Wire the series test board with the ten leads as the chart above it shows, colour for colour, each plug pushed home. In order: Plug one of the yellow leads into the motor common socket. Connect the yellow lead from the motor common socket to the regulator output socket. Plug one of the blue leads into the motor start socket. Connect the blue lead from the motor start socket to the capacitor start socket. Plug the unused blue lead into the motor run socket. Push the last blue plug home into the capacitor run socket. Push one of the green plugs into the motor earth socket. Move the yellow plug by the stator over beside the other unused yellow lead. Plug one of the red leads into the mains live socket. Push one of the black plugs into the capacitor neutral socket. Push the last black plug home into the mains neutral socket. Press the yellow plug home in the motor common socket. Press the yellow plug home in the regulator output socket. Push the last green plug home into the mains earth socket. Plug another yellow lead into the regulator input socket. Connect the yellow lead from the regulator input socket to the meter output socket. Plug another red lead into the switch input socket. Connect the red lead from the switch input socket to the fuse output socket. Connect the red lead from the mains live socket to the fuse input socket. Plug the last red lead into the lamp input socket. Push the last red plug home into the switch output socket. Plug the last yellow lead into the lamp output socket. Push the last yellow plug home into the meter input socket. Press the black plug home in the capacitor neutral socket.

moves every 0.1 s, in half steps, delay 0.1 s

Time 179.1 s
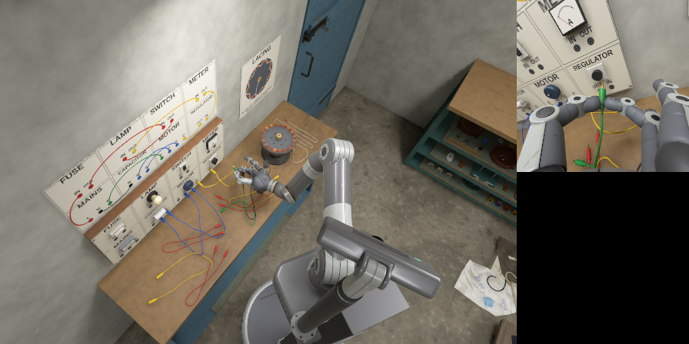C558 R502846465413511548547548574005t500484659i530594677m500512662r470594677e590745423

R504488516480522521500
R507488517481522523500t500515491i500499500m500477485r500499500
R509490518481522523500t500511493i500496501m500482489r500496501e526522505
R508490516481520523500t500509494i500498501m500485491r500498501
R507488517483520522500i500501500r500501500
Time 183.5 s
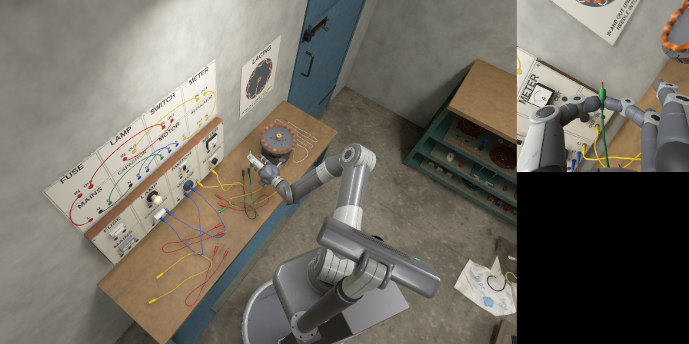C558 R518840481433504574540586531005t500484659i530594677m500512662r470593677e612752422

R509500505
R509498505500498500500
R509498505e499494498
R511498506e499496498
R509500505e504500499
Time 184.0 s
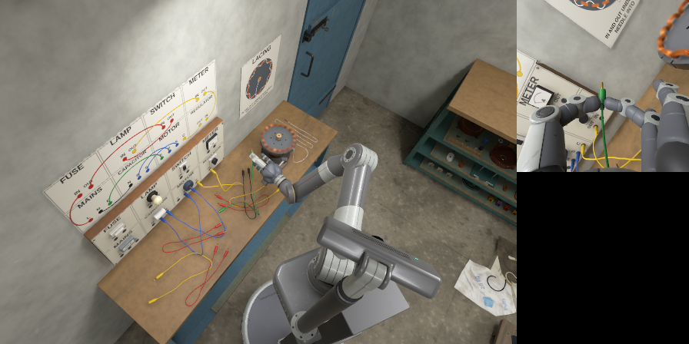C558 R520840483433504574539586531005t500484659i530594677m500512662r470594676e613751422

R510500505499500503500e504500499
R508500503e502498499
R503500503500500500500e502498499
hold
hold
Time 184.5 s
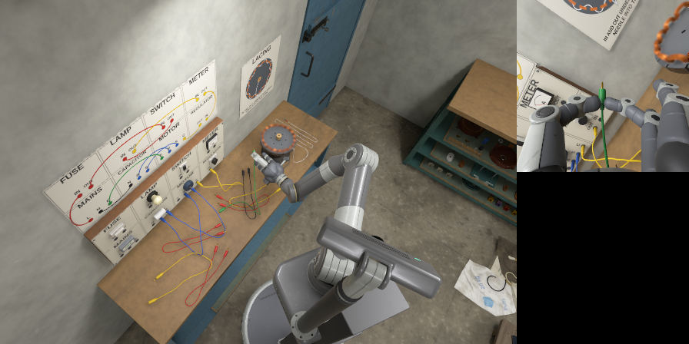C558 R522840484433503574539587531005t500484659i530594677m500512662r470594676e614750421

R500498496503500497500
R498496490507498491500
R496492484511498483500
R495490481515496479500
R495488476518496474500t500511493m500483489r500501500
R496488474519496471500t500513492m500480487
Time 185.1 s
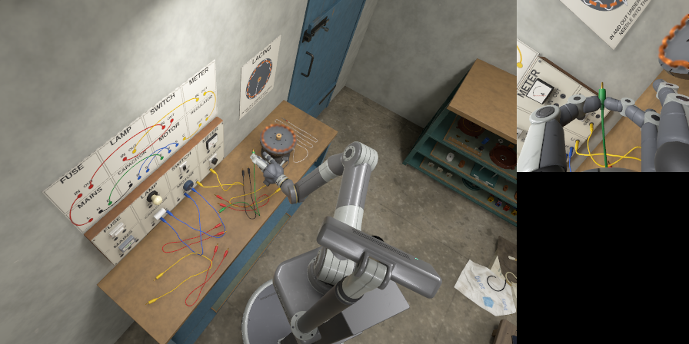C558 R522839480432505573547579539005t500484659i530594677m500512662r470594676e611746421

R494486474521496470500t500514491m500478486e467462492
R494486474521496472500t500515490m500476484e465464492
R494486472521496470500t500517489m500474482
R495486472521496470500t500518488m500473481
R494484468521496470500
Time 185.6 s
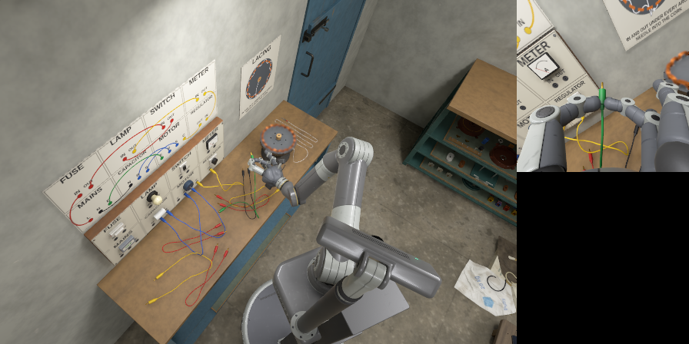C558 R520835473431510572565553555005t500484659i530594677m500512662r470595676e603736418

R492482462519496471500
R490480452519494471500
R490476446516494470500
R490474448510494470500e455436457
R489476451504494471500
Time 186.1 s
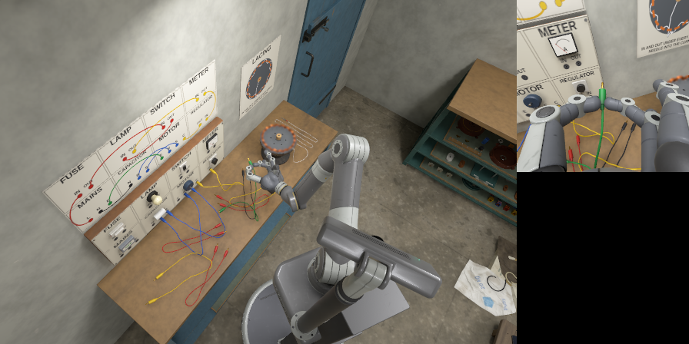C558 R519830461431517571573522565005t500485659i530594677m500512662r470595676e594724412

R488480458494494472500
R491482465483494474500
R494482468475494475500
R495482470473494474500
R494484472473494474500
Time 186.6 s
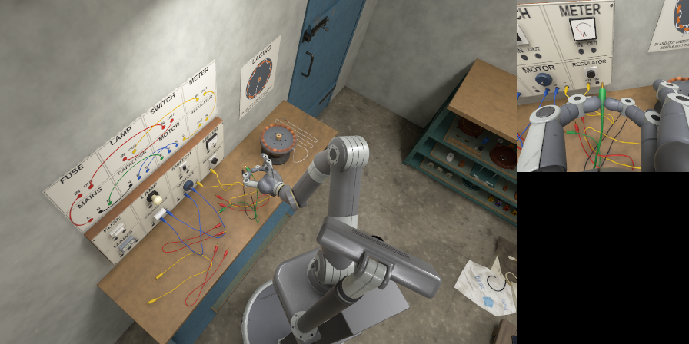C558 R516825450434540564572509569005t500485659i530594677m500512662r470595676e584702392

R491484471473494474500
R486488471473494476500
R480494465476494477500
R468508457482494481500
R452520450488492485500
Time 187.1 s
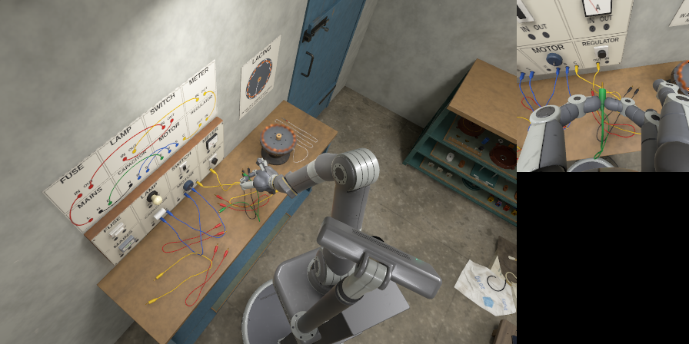C558 R513822441443567548570509570005t500485659i530594677m500512662r470595676e582689370

R441528444489492489500t500516489m500474482r500499500
R436532441493494492500t500515490m500477484
R435532439496494495500t500511493i500497501m500482489r500496501
R435534439497494497500t500509494i500498501m500485491r500498501
R438534441500494500500i500499500r500500501e435516500
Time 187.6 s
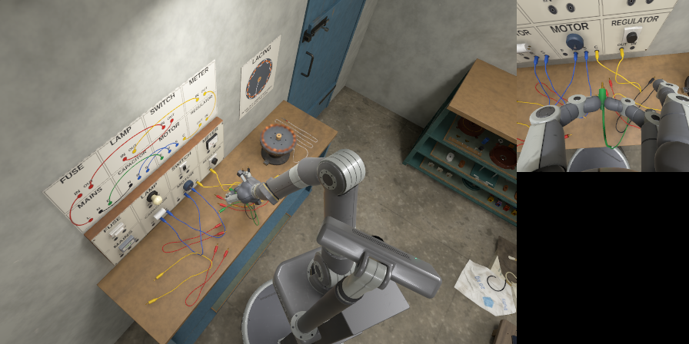C558 R497830425447576538567509574005t500485659i530593677m500512662r470593677e571690369

R439534442501494504500i500501499r500502500e436518501
R445534453499496509500t500510494i500502499m500484491e448526520
R456536470498498516500t500509494m500485491e461536543
R467540492494502524500t500511493m500483489r500501499e476548572
R474542504489504532500t500512492i500501500m500480488e490562594
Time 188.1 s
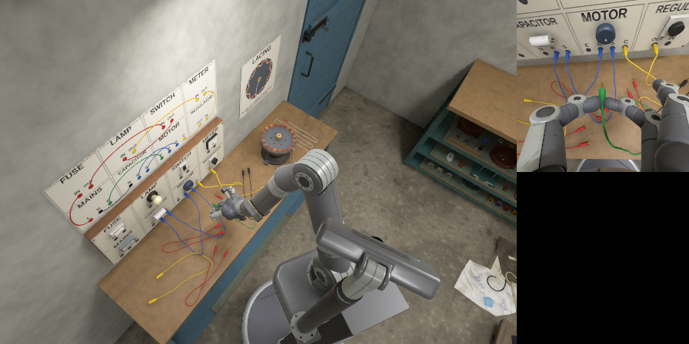C558 R482840411441573535563513577005t500484659i530594676m500512662r470594677e555697373

R477540511489504537500t500514491m500478486e503576606
R479540512489504537500t500515490m500476484e511586610
R479540512487504537500t500517489m500474482e516596607
R475540512487504537500t500518488m500473481
R464538512489502532500
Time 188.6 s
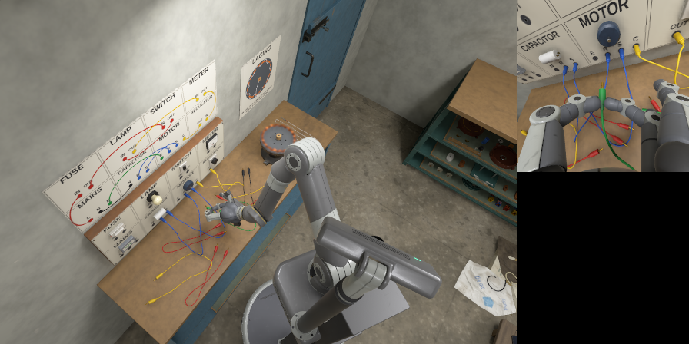C558 R474851413423555531558541571005t500485659i530595676m500512662r470595676e554718400

R452534508489502526500
R440528506488502520500
R429524506490500513500e474554517
R432518512492500507500e469536504
R440514517495500504500e474526499
